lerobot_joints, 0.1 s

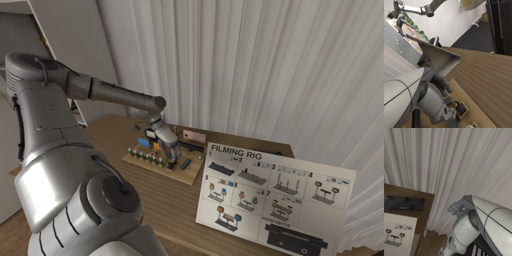R joints 69 57 -33 93 -100 82 -141, 649 -147 321, -10 28 -95, 98 21 -4, 104, tips 9 -10 133, 25 112 135, 7 113 135, -11 113 131. L joints 37 113 -60 114 145 -52 -88, 392 509 96, 0 0 -100, -22 97 0, 35, tips 14 -25 134, 26 -76 135, 6 -76 135, -11 -43 72. Torso joints 668. Base. Head 46 33. Camera 121 71 587, 58 61 -55, 72 -69 0
{"right_j1.pos": 69.2, "right_j2.pos": 57.4, "right_j3.pos": -33.2, "right_j4.pos": 93.1, "right_j5.pos": -100.5, "right_j6.pos": 82.4, "right_j7.pos": -141.0, "right_grip.pos": 100, "right_thumb_x.pos": 8.8, "right_thumb_y.pos": -10.0, "right_thumb_z.pos": 133.1, "right_index_x.pos": 24.9, "right_index_y.pos": 112.3, "right_index_z.pos": 134.9, "right_middle_x.pos": 6.5, "right_middle_y.pos": 112.7, "right_middle_z.pos": 135.3, "right_ring_x.pos": -11.4, "right_ring_y.pos": 113.1, "right_ring_z.pos": 131.3, "left_j1.pos": 37.2, "left_j2.pos": 112.8, "left_j3.pos": -60.0, "left_j4.pos": 114.2, "left_j5.pos": 145.4, "left_j6.pos": -52.5, "left_j7.pos": -87.9, "left_grip.pos": 33, "left_thumb_x.pos": 14.4, "left_thumb_y.pos": -25.3, "left_thumb_z.pos": 133.8, "left_index_x.pos": 25.6, "left_index_y.pos": -75.9, "left_index_z.pos": 135.3, "left_middle_x.pos": 6.4, "left_middle_y.pos": -76.1, "left_middle_z.pos": 134.9, "left_ring_x.pos": -10.7, "left_ring_y.pos": -43.4, "left_ring_z.pos": 71.7, "t1.pos": 668.3, "forward.pos": 0.0, "left.pos": 0.0, "turn_left.pos": 0.0, "pan.pos": 46.4, "tilt.pos": 32.8}

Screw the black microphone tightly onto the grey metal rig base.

{"right_j1.pos": 69.2, "right_j2.pos": 57.4, "right_j3.pos": -33.2, "right_j4.pos": 93.1, "right_j5.pos": -100.5, "right_j6.pos": 82.5, "right_j7.pos": -141.0, "right_grip.pos": 100, "right_thumb_x.pos": 8.8, "right_thumb_y.pos": -9.9, "right_thumb_z.pos": 133.1, "right_index_x.pos": 24.9, "right_index_y.pos": 112.2, "right_index_z.pos": 134.9, "right_middle_x.pos": 6.5, "right_middle_y.pos": 112.7, "right_middle_z.pos": 135.4, "right_ring_x.pos": -11.4, "right_ring_y.pos": 113.1, "right_ring_z.pos": 131.4, "left_j1.pos": 37.0, "left_j2.pos": 112.5, "left_j3.pos": -60.2, "left_j4.pos": 114.1, "left_j5.pos": 145.2, "left_j6.pos": -52.1, "left_j7.pos": -88.0, "left_grip.pos": 33, "left_thumb_x.pos": 14.2, "left_thumb_y.pos": -25.4, "left_thumb_z.pos": 133.9, "left_index_x.pos": 25.6, "left_index_y.pos": -75.9, "left_index_z.pos": 135.3, "left_middle_x.pos": 6.4, "left_middle_y.pos": -76.2, "left_middle_z.pos": 134.8, "left_ring_x.pos": -10.7, "left_ring_y.pos": -44.1, "left_ring_z.pos": 71.2, "t1.pos": 668.2, "forward.pos": 0.0, "left.pos": 0.0, "turn_left.pos": 0.0, "pan.pos": 46.3, "tilt.pos": 32.8}
